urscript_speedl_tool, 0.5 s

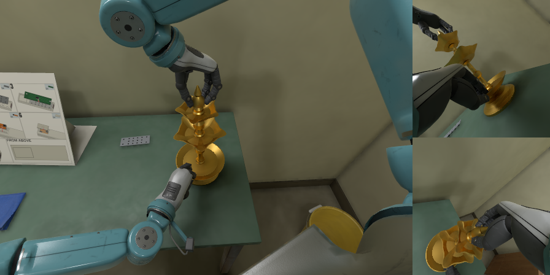R -18 279 364, 0 100 1, 88 -1 48, 22, tips 13 26 124, 22 62 125, 4 63 125. L -43 510 292, 22 74 64, -24 67 -70, 0, tips 15 -37 123, 21 -49 125, 5 -50 124. Base. Head -28 49. Camera 572, 0 75 66, 100 0 0

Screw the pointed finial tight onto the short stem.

speedl(in_tool([-0.002, 0.000, -0.001, 0.00, 0.00, 0.64]), a=5) # right
rq_move(181) # right
set_thumb([-0.009, -0.055, 0.016]) # right
set_index([0.004, 0.034, 0.010]) # right
set_middle([-0.001, 0.024, 0.007]) # right
speedl(in_tool([0.000, 0.000, 0.000, 0.00, 0.00, 0.00]), a=5) # left
rq_move(255) # left
set_thumb([0.003, 0.000, 0.001]) # left
set_index([0.000, 0.000, 0.000]) # left
set_middle([0.000, 0.000, 0.000]) # left
set_base([0.000, 0.000, 0.000])
set_head([0.00, 0.00])
